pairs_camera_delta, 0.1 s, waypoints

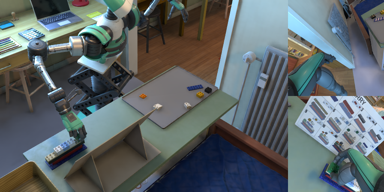R -307 188 1395, -1 77 64, 71 46 -54, 26, tips 15 26 124, 24 67 125, 6 66 125, -10 43 56, -22 41 51. L 234 -538 2066, -1 77 64, -92 -25 29, 96, tips 15 12 123, 21 -106 124, 4 -106 125, -13 -107 122, -28 -104 102. Base. Camera 1115, 1 -77 -64

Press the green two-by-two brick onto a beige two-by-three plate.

R: position x=+0 y=+3 z=+2 rotation rx=-0.2 ry=+0.1 rz=+0.3 grip=-15 thumb thumb_x=+4 thumb_y=+40 thumb_z=-18 index index_x=-3 index_y=-22 index_z=-8 middle middle_x=-1 middle_y=-20 middle_z=-9 ring ring_x=+0 ring_y=+0 ring_z=+0 little little_x=+1 little_y=-1 little_z=+1 | L: position x=+0 y=-1 z=-1 | base forward=+0 left=+0 turn_left=+0.0
